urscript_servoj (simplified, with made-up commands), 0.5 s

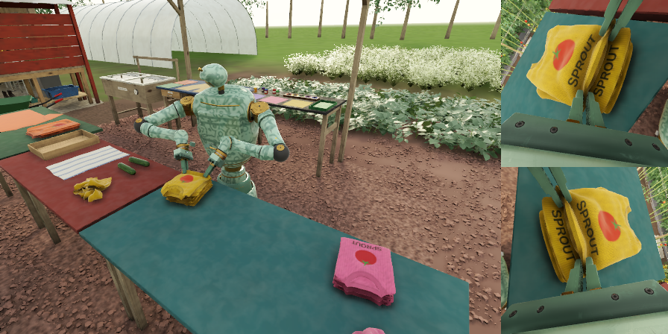R joints 82 46 -95 136 49 -77 32, 448 -74 83, 57 40 -72, 81 -11 58, 7. L joints 69 41 -84 136 49 -88 33, 447 55 83, 60 -38 -70, -79 -15 -60, 7. Torso joints 262. Base. Camera 1486 723 786, -82 -32 -48, -36 93 -2
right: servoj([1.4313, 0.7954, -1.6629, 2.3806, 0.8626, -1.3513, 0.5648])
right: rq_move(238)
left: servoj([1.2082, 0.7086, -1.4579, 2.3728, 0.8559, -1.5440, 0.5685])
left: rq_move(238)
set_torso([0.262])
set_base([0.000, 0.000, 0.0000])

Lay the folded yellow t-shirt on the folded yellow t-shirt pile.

right: servoj([1.4595, 0.7941, -1.6568, 2.3830, 0.9283, -1.3572, 0.5554])
right: rq_move(191)
left: servoj([1.2400, 0.7005, -1.4459, 2.3697, 0.9712, -1.5678, 0.5793])
left: rq_move(215)
set_base([0.000, 0.000, 0.0001])
